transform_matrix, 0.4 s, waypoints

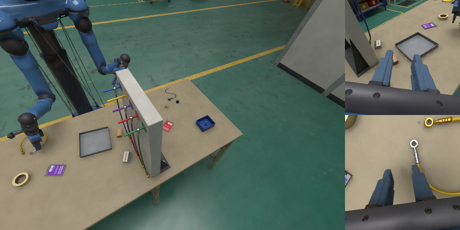R 384 -492 61, 2 -32 -95, -100 8 -5, 34. L 492 100 271, 43 -85 -30, -89 -34 -32, 34. Base. Camera 1290 -397 1022, -32 54 -78, 80 60 8
right matrix: -0.091 -0.996 0.018 0.384 -0.945 0.080 -0.316 -0.492 0.313 -0.045 -0.949 0.061; gripper: 0.034
left matrix: -0.168 -0.885 0.433 0.492 -0.404 -0.339 -0.850 0.100 0.899 -0.318 -0.300 0.271; gripper: 0.034
base: 0.000 0.000 0.000

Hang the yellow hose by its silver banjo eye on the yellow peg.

right matrix: -0.009 -1.000 -0.002 0.361 -0.943 0.009 -0.334 -0.493 0.334 -0.001 -0.943 0.060
left matrix: -0.169 -0.885 0.433 0.492 -0.399 -0.340 -0.852 0.099 0.901 -0.317 -0.295 0.270
